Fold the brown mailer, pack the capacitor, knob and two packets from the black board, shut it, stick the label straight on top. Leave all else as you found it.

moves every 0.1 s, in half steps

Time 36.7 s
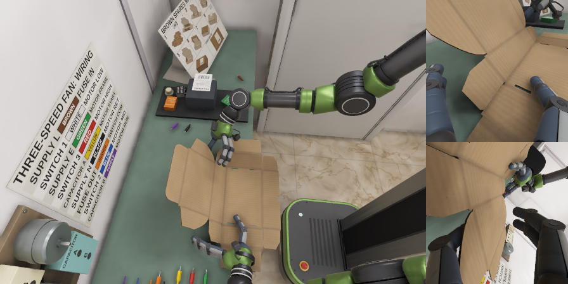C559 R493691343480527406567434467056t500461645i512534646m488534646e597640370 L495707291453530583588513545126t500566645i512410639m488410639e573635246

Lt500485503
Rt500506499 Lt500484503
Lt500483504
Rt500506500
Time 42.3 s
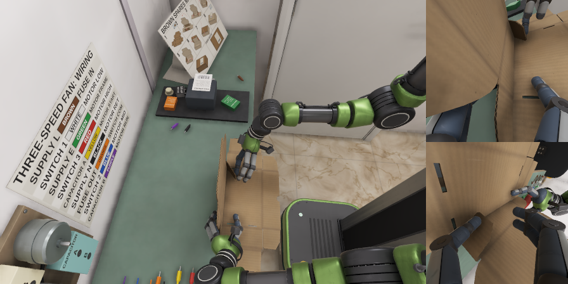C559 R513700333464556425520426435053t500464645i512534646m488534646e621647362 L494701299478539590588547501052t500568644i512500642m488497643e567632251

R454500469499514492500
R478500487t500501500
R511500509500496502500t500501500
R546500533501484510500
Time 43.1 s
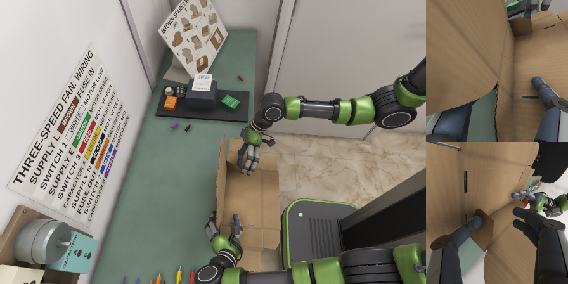C559 R517699340467554422527427438052t500465645i512534646m488534646e625647363 L494701299478539590588547501053t500568644i512499643m488497643e567632251

R591452549479524480500
R609464499473536475500
R615488455471538477500
R614510425472534483500
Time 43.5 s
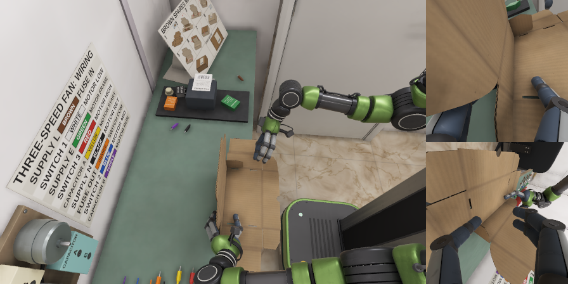C559 R531693348462548421514418444052t500465645i512534646m488534646e640647359 L494701299478539590588547501052t500568644i512499643m488497643e567632251

R608524410472530489500
R603534403473528491500
R588538400475524493500
R564542399481518494500
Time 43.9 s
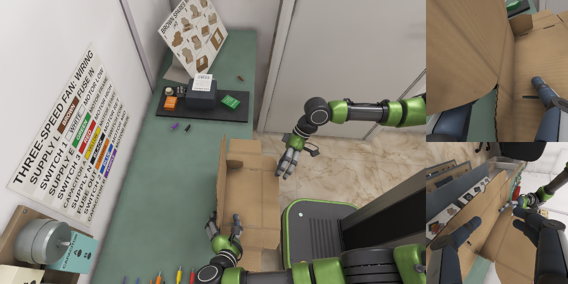C559 R550697331450538422498410457052t500465645i512534646m488534646e661643359 L494701299478539590588547501052t500568644i512499643m488497643e567632251

R536544399488512498500
R512546400
R490546404
R473540413
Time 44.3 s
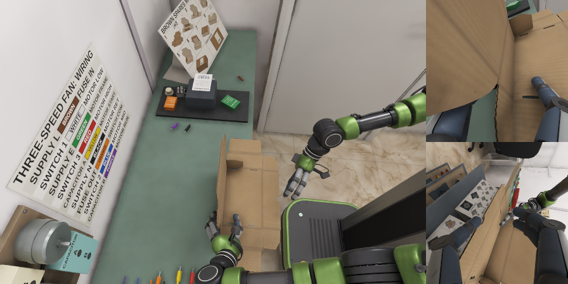C559 R554704316447534423495407463052t500465645i512534646m488534646e663642368 L494701299478539590588547501052t500568644i512499643m488497643e567632251

R457530431
R444516459
R443506483
R461500495
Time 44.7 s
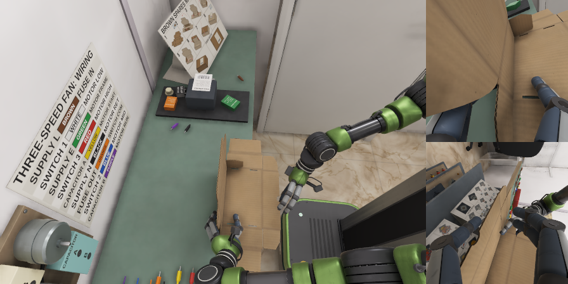C559 R547708308447534422496407463052t500465645i512534646m488534646e654645368 L494701299478539590588547501052t500568644i512500643m488497643e567632251

hold
hold
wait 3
R498502498
R496504497
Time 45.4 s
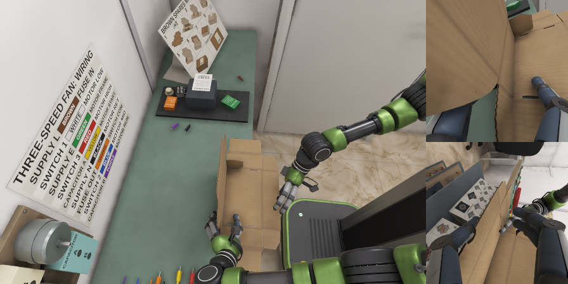C559 R544707308447534422495407463052t500465645i512534646m488534646e652645367 L494701299478539590588547501052t500568644i512500643m488497643e567632251

hold
R496502497
R496502497
hold
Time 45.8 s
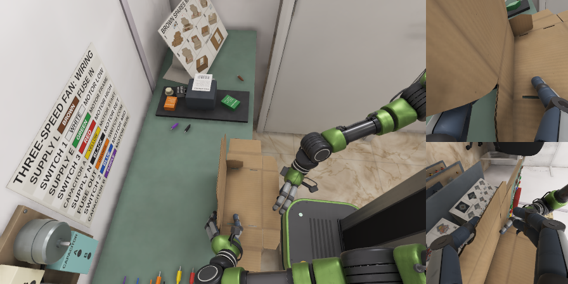C559 R544708307447534422495407463052t500465645i512534646m488534646e651646367 L494701299478539590588547501052t500568644i512500643m488497643e567632251

hold
hold
R498472498
R496446499
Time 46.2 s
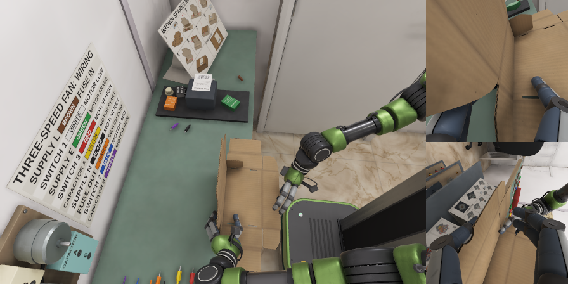C559 R544706307447534422495407463053t500464645i512534646m488534646e651646367 L494701299478539590588547501052t500568644i512500643m488497643e567632251

R484428500
R470424502
R448430504t500505499
R430444505504500500500t500508499
